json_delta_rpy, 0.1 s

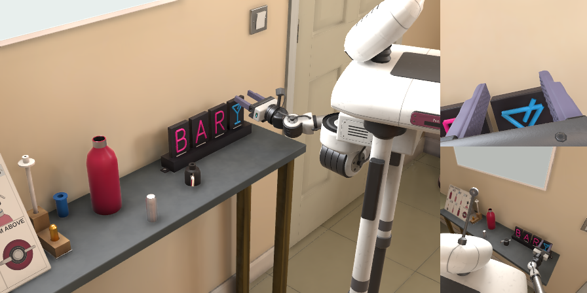R 681 -292 172, 94 -28 19, -29 -96 -1, 59. Base. Camera -101 1470 1015, 39 -79 -48, -90 -44 -1

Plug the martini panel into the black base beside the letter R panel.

{"arm": {"position": {"x": -10.6, "y": 3.1, "z": 2.3}, "rotation": {"roll": -0.1, "pitch": 0.2, "yaw": 0.1}, "grip": 0.90}}
